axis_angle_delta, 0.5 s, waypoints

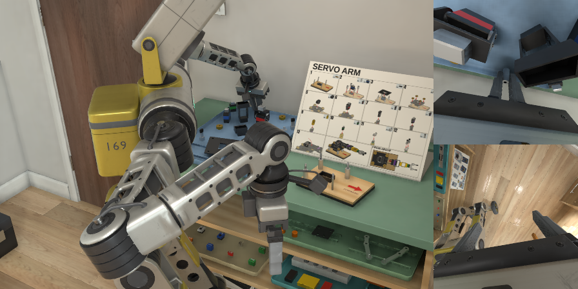R 220 -409 249, 0 0 -100, 0 -100 0, 110. L 363 683 34, 21 31 -93, -82 57 0, 14. Base. Camera 90 -1194 876, 5 88 -46, 99 -9 -6

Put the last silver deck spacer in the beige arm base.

left position: 0.6 -8.0 11.8; rotation: -0.37 0.20 0.91 1.0; gripper: 0.0
base: 0.0 0.0 0.0
